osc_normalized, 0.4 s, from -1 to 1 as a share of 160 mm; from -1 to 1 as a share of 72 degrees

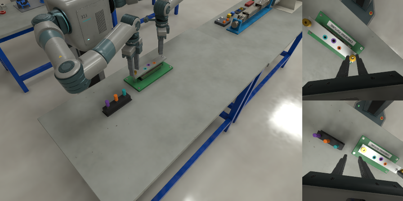R 460 -51 153, 1 0 -100, -27 96 -1, 46. L 435 211 121, 0 0 -100, -66 75 0, 25. Base. Camera 1040 -630 843, -41 51 -75, 78 63 0

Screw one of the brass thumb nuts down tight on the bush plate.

[-0.188, 0.195, -0.086, -0.001, 0.005, 0.395, 0.28, -0.005, -0.005, -0.026, 0.000, 0.000, 0.000, 0.76, 0.000, 0.000, 0.000]
